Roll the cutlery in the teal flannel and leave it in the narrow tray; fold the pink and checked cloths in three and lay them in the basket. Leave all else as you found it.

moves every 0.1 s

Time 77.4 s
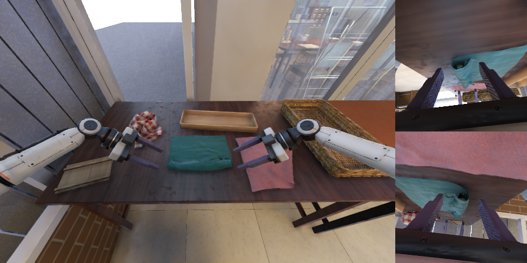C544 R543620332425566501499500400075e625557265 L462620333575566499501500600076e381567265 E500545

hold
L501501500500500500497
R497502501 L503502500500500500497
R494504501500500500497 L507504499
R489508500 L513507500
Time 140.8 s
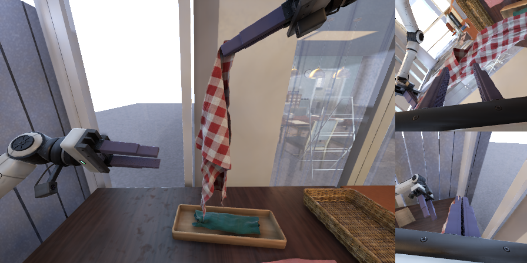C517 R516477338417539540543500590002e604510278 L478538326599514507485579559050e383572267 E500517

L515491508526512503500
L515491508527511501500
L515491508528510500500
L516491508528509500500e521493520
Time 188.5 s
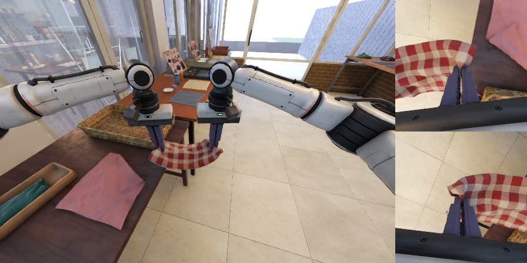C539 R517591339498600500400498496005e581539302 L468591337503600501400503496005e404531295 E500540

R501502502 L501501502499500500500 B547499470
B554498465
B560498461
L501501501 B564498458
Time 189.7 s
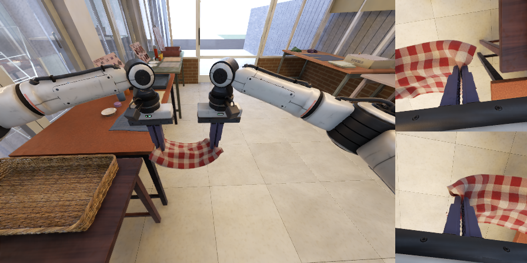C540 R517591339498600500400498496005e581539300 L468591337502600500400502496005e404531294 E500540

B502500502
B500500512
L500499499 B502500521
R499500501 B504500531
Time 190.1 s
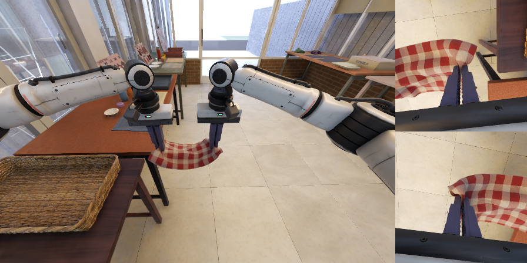C539 R517591339498600500400498496005e580539302 L467591337502600500400502496005e403531294 E500540

B506500540
R499500500 L499500500 B507500548
L499500500 B508501555
L499500500 B509501562
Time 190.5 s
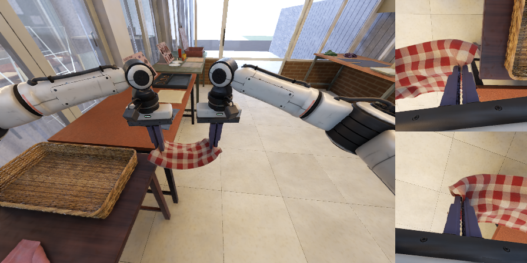C539 R516591339498600500400498496005e579539303 L467591337503600500400503496005e402531292 E500540

R499500500 L499500499500499500500 B510501568
R499500500 B510500573
L500500500 B510500577
B510501579
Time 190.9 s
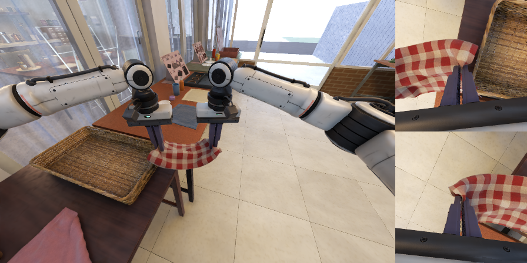C539 R516591339498600500400498496005e578539304 L467591336503600500400503495005e401531291 E500540

B511501580
R499500500500499500500 L499500500 B511501580
B511501579
B510501577
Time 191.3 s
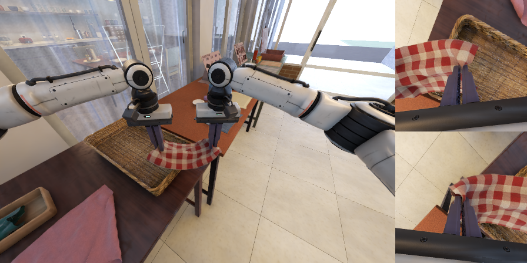C540 R516591339498600500400498495005e578539304 L467591337503600500400503495005e401531291 E500540

B510501574
B509500570
R501500500 B508500564
L501500500 B507500557
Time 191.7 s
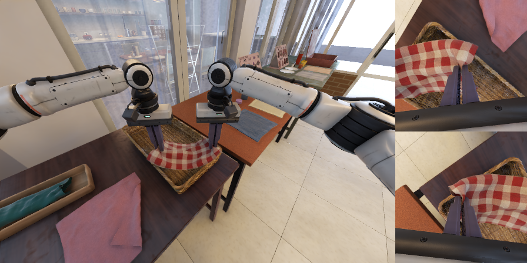C540 R516591339498600500400498495005e580538301 L467591337503600500400503495005e404531294 E500540

B507501550
B506501542
R501500500 B505500533
B503500524
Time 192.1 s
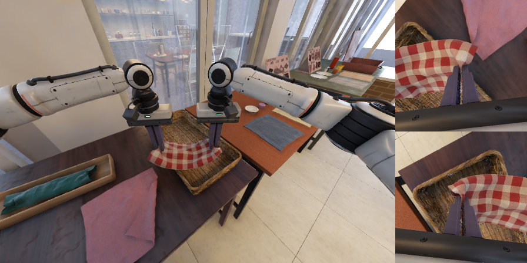C540 R516591339498600500400498495005e581539301 L467591337503600500400503495005e404531294 E500540

L502499500 B502500515
R501500500
L501500500
R501500500500501501500
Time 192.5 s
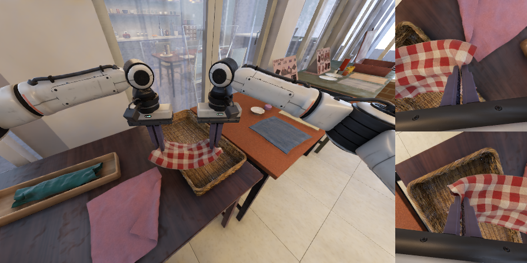C539 R517591339498600500400498495005e581539301 L468591337503600500400503495005e404531294 E500540

hold
R499500500500500500500
hold
hold
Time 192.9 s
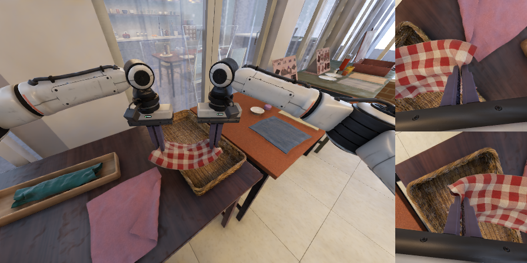C539 R517591339497600500400497496005e581539301 L468591337502600500400502495005e404531294 E500540

hold
R501500501500502500500 L501500504501502500500
R501500502500504500500 L503500509502504500500
R503500503500508500500 L506500517504508500500
R504500504500511500500 L508500524506511500500
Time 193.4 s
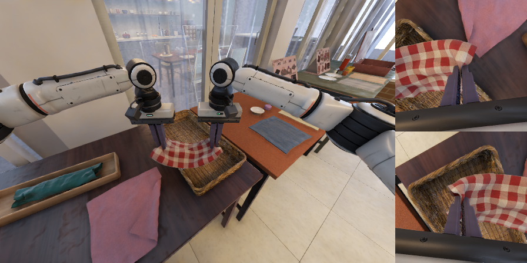C539 R517591340497600500400497502005e581539301 L469591341503600503400502502005e406531295 E500540

R505500506500514500500 L509500529507514500500
R505500507500516500500 L510500533508515500500
R505499507500516500500 L511500534509516500500
R505499507500516500500 L511500534509516500500
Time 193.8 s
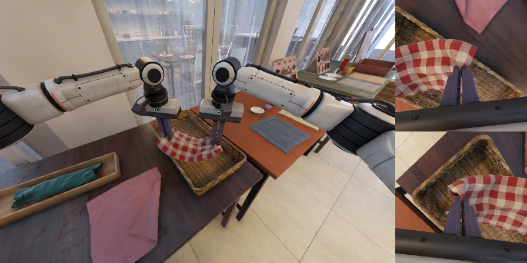C539 R519591343498600500403497524005e582539301 L473591354504599513403501524005e412532298 E500540

R504500507501516500500 L511500534509516500500
R504501507501516500500 L511501533509516500500e512500504
R503503508501516501500 L513503531510516501500e511500503
R501505508501515501500 L514504530511515502500
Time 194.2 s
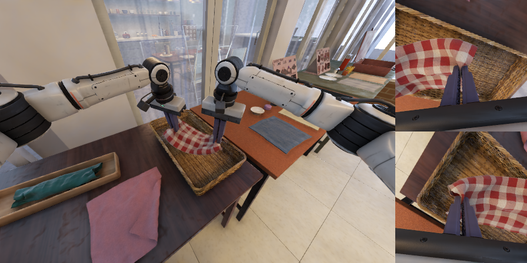C539 R521592346497600502412497547005e582539301 L478592368508597524412496546005e419532300 E500540

R500506508501514501500 L514506529512514502500
R499507509502515501500 L515507528512514502500
R499507509502515501500 L515507528512513502500
R499508508502514501500e498501501 L515507527512513502500
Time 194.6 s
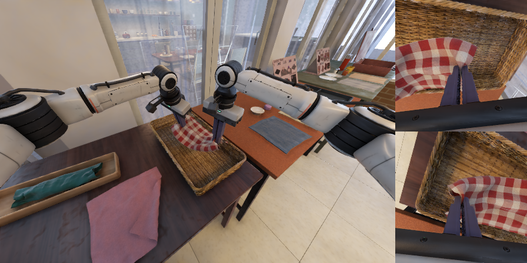C539 R521595350497600505425494566005e581541301 L485595381511592538423484562005e424535302 E500540

R499508509502514501500e499501500 L515508527512514502500
R498509509502514501500e498504500 L514510526512513503500
R499516507501512501500e498508500 L512516523510511502500
R500524505501509501500e501510499 L510524518508509501500
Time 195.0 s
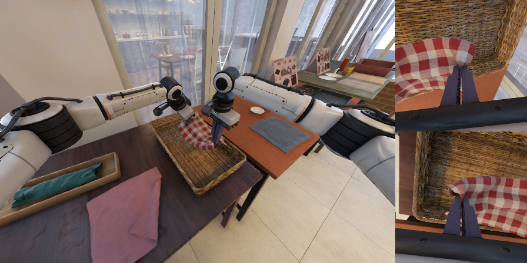C539 R520600353496600508440492579005e580543301 L491600392517585550437470572005e429540303 E500540

R500533503501506501500e502516498 L506533512506505501500
R500540501500503500500e499519498 L503540506503502501500
R501541500 L500540502501501500500
R500537499 L499536501
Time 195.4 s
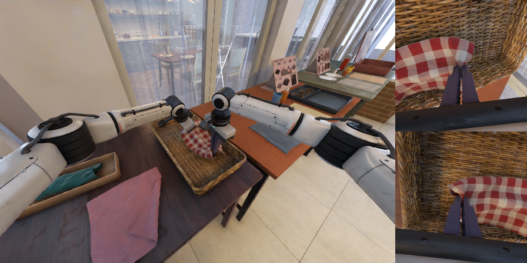C539 R520616354497600508444492583005e580550300 L493616395519582554441466573005e432549302 E500540

R501529499 L499529500
R500521499 L500522500
R500514500 L500515500
R500509500 L500509500
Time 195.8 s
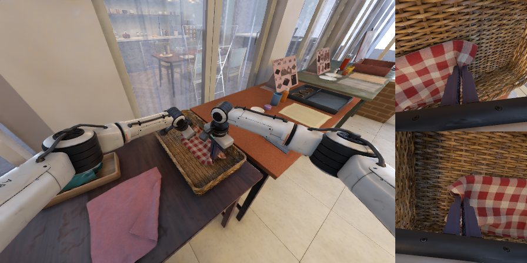C539 R520625354497600508444491583005e580555299 L493625396519582554441466573005e434554302 E500540

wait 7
R500500500
hold
hold
L499501500
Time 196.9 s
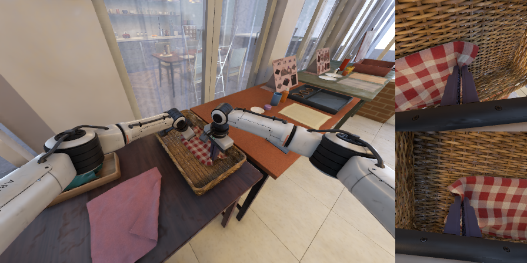C539 R521627354497600508444491582005e580556299 L493626396519582554441466573005e435555302 E500540

R501500499499500500524 L499501501500500500523
R501501498 L498500501
R501502498499500500500 L498499502
R502503497499500499500 L498499503
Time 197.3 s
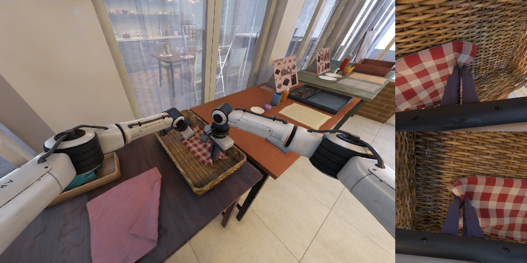C539 R521627353497600507444492583008e580556299 L492626396519582554441466573005e435555302 E500540

R502503497498500499500 L499498503
R502503497 L498498504500500501500
R503503496499500500500 L497499505
R506502492499500500500 L495500508
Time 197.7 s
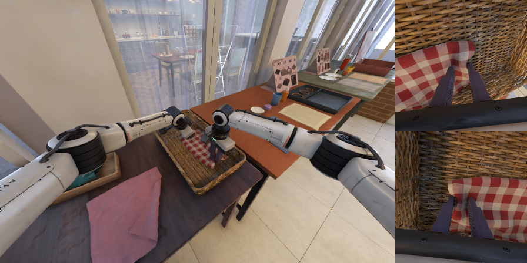C539 R523628351498600505444494583029e580557299 L491626398518582554441465573028e436555302 E500540

R507501488498500499500 L493500511500500501500
R509499486 L491498514
R511495484498500500500 L489495516501499501500
R510486486 L490490514501499501500
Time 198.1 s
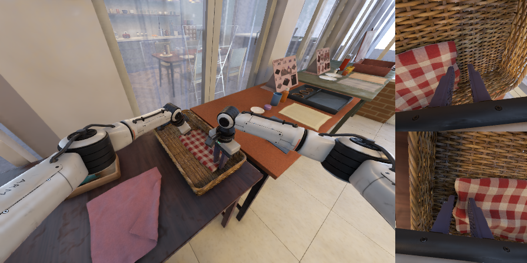C539 R527627345498600503444497583029e586557297 L487624404516582554441464573028e441555302 E500540

R507477490e511486500 L494483510501500501500
R503466496e505481503 L497472505
R499459500 L500464499
R497456503499499499500 L501460492499498500500e481475503
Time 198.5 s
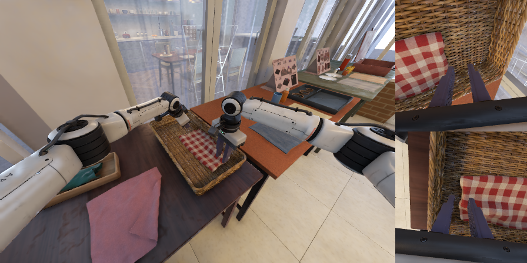C539 R528614343498600503444497583029e590550297 L486614406516582555442463572028e440549303 E500540

R497459504499497499500 L501461486498497499500e479473503
R498468502500493500500 L499469478495494499500
R500479498500490500500 L495479470493490499503
R502488495500487499500 L493488464491487498500
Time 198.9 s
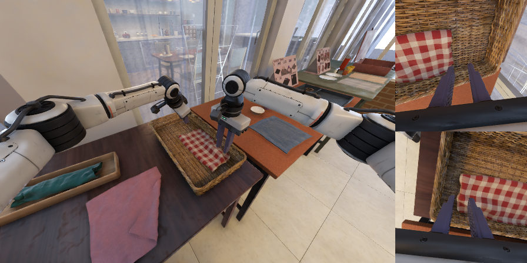C539 R527599344498600502436497577029e588543298 L485599397512585551434468568028e430538303 E500540

R503495493499485499503 L489495459490485498500
R503498492499484500500 L489498458489484498500
R504498491500484500500 L489498458489484497500
R504498491500484499500 L490498457489484497500
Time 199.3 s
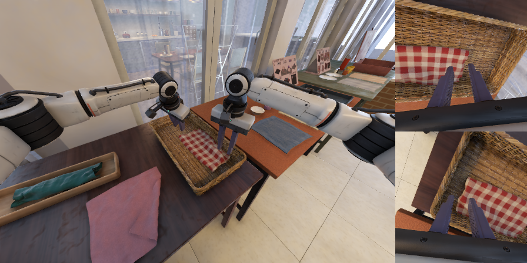C539 R528597340499600501420498560032e590543298 L480597379505591540419480555031e421535301 E500540

R503497491500484499500e506495498 L489498457489484498500e484491495
R503497492499484500500 L489498457488484498500
R504498492499484500500 L489498457488484498503
R504498491500484500500 L489498457489484498500
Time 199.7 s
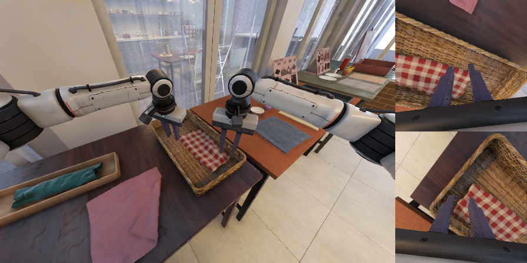C539 R530597336499600501407499536032e593542297 L475597358499597524406491534031e414533299 E500540

R504497491500484499503 L489498458489484498500
R504497492500484499500 L489497458489484498500
R503497492499484500500 L489498458489484498500e485498493
R503497492499485500500 L491498461489486498500e486498493
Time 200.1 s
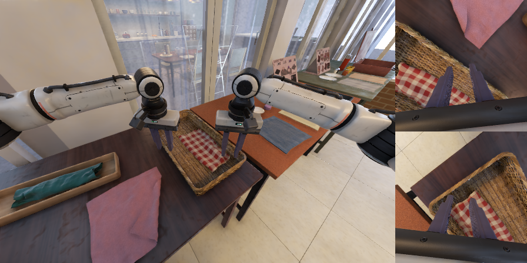C539 R531596333499600500401499515035e596542295 L470595342498599511401497515034e407532296 E500540

R503497493500487499500 L492498466490488498500e487499493
R503498495500491499500 L494499475493490498500
R501499497500495500500 L496500484495494499500
R500500499500497500500 L498499492497497500500
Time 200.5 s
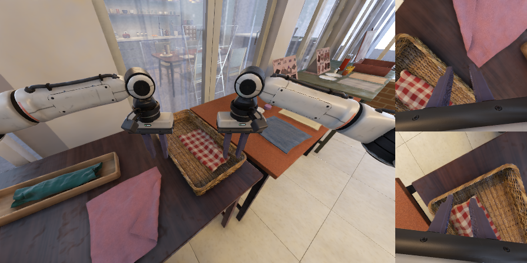C539 R532594331500600500400500501035e597541295 L468594331500600501400500501034e402532293 E500540

L500500497499499500500
hold
R500500500
hold
B499500507
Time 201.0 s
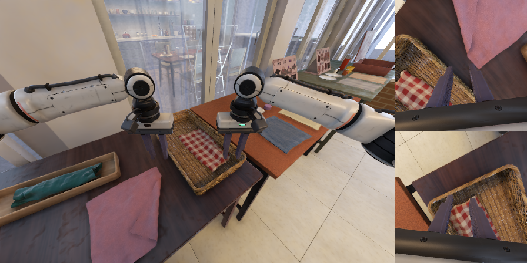C539 R532594330500600500400500499035e597541295 L467594330500600500400500500034e402532293 E500540

B498500519
L499500500 B497500533
L498500500 B496500545
R499500500 B495500555
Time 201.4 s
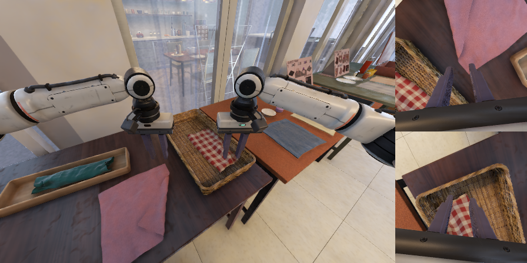C539 R532594330500600500400500499035e597541295 L467594330500600500400500500034e402532293 E500540

B494500563
R499500500 B493499569
L499500500 B492499573
R499499500 B492499575
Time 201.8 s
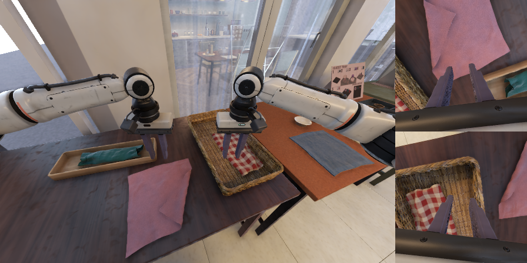C539 R532594330500600500400500499035e597541295 L467594330500600500400500500034e402532293 E500540

B493500573
R500500500 B494500569
B494500563
B494499554
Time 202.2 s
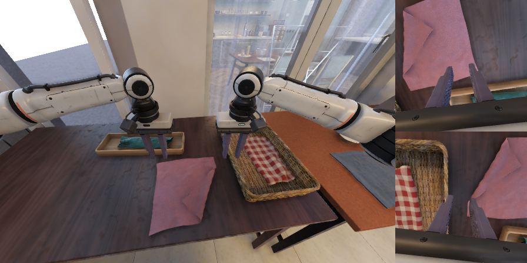C539 R532594330500600500400500499035e597541295 L467594330500600500400500500034e402532293 E500540

L501500499 B496500543
R501500500 B497500531
L501500501 B498500518
R501500500
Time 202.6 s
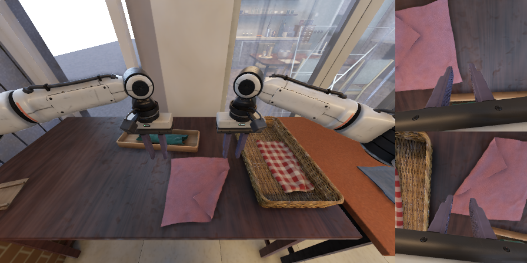C539 R532594330500600500400500499035e597541295 L467594330500600500400500500034e402532293 E500540

R502500500 L502499500
hold
R500500500
hold
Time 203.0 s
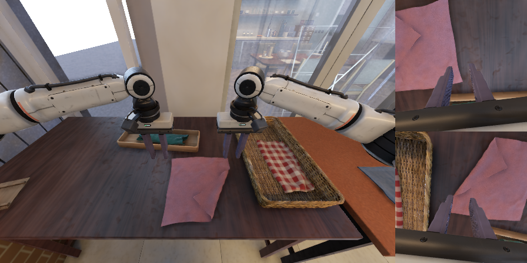C539 R532594330500600500400500499035e597541295 L467594330500600500400500500034e402532293 E500540

hold
hold
R498502498500495500500 L499501497500505500500
R495504496500488500500 L497502492500512500500
R490508492500479500500 L495503486500522500500
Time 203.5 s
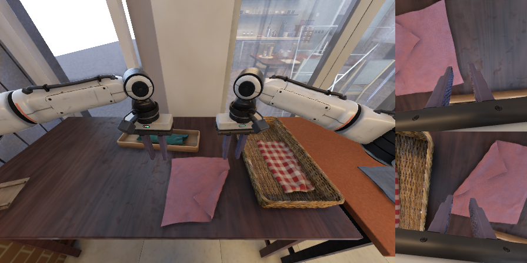C539 R532595330500600500400500494035e597542295 L467594329500600500400500505034e401532292 E500540

R487512489500470500500 L494504481500530500503
R484515487500463500500 L492506477500537500500
R483516485500460500500 L492506474499542500500
R482515485500458500500 L491506473499543500500e485503489
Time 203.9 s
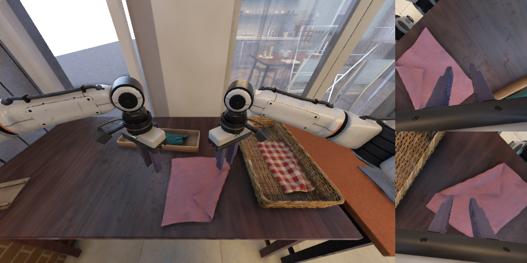C539 R525601324500600500418500443035e594545296 L464597319500600500419500558037e395535289 E500540

R482516485500458500500 L491507472500543500500e485502488
R482516485500458500500 L491507473500543500500e486501488
R482516485500457500500 L491506473499544500500
R482516485500457500500e488503504 L491506473499544500500
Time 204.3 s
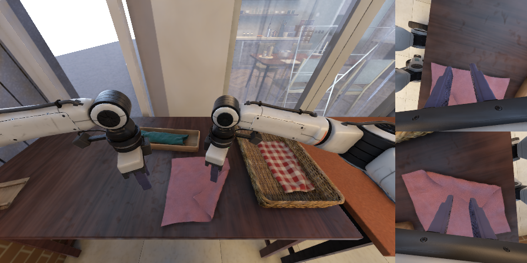C539 R517608318500600500469500405035e589548298 L460599307500600501471499596037e388535283 E500540

R482516484500458500500 L491507473499543500503
R481515485500458500500 L491507473499543500500
R482516485500458500500 L491506473500543500500
R484515487500461500500 L492506475500540500500
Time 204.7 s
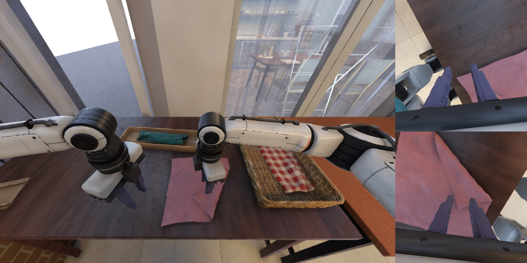C539 R510614312500600500524500403035e583550299 L456602297500600500527500596040e383538277 E500540

R486512488500466500500 L493505479500534500500
R490509492500476501500 L495503485499525500500
R493506494499485501500 L497502490499516500500
R497503497499493500500 L499501495499508500500
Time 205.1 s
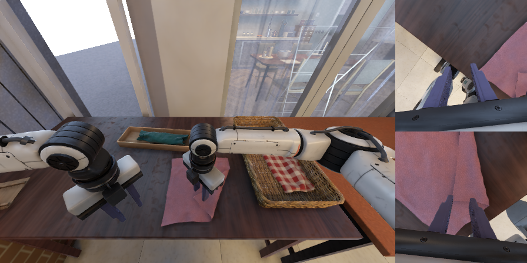C539 R504619307500600500565500424035e579552300 L453604288500600500569500573040e380539273 E500540

R499501499500498500500
hold
hold
R500503500500500500500
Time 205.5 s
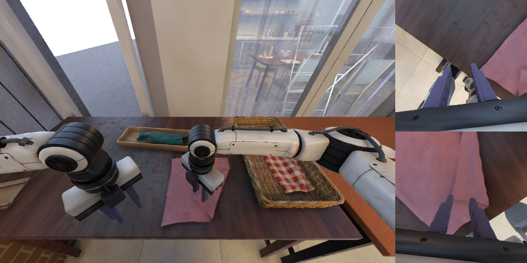C539 R504619307500600500567500426035e579552300 L453604288500600500570500571040e379539273 E500540

R500507500
R500512499500499500500
R500515498
R499518498500499500500
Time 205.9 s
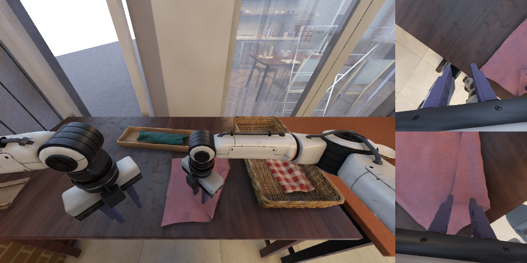C539 R504624306500600500568500426035e579555299 L453604288500600500570500571040e379539273 E500540

R499519498
R500516499
R500511499e501503499
R500507500e500499500
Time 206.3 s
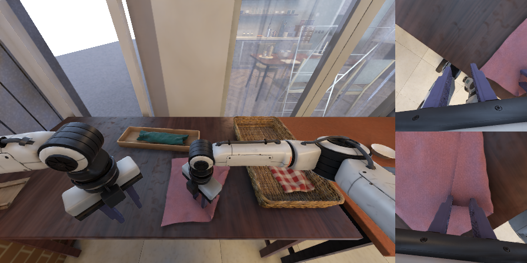C539 R504631306500600500568500427035e578558299 L453604288500600500570500571040e379539273 E500540

R500504500500500500488
R502502499
R503502497500500500490
R504502496500500500490
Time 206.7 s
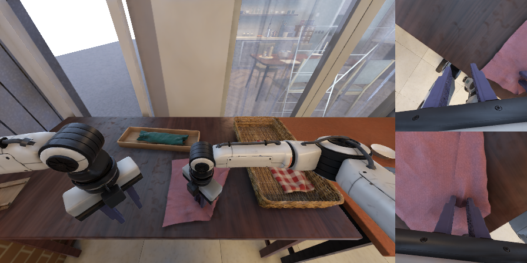C539 R504632306500600500568500427023e579558299 L453605288500600500570500571040e380539273 E500540

R505502495500500500490
R505502495500500500490
R505502495499500499490
R504502496499500499490
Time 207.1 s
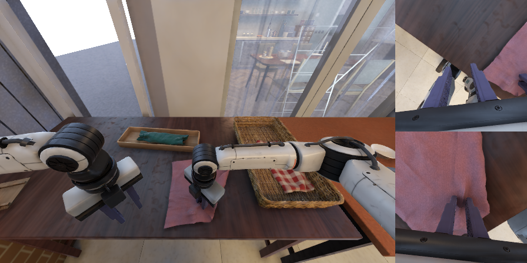C539 R506632304500600500568500427013e581558298 L453605288500600500570500571040e379539273 E500540

R502502498500500500494
R501502499500500500493
R501502499500500500493
R501502500500500500495
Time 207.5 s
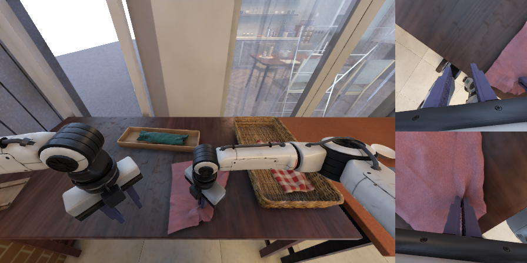C539 R506632303500600500568501427005e581558298 L453605288500600500570500571040e379539274 E500540

hold
hold
hold
hold
L503502505500497498489
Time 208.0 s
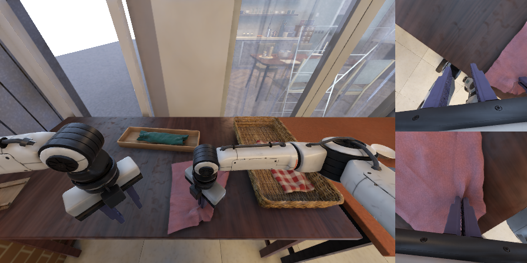C539 R506632303499600500568501427004e581558298 L453605288500600500570500572040e379539274 E500540

L507504510499494496477
L513508519498490492500
L519511526497486488474e498507498
L523513533496481484500e500510498
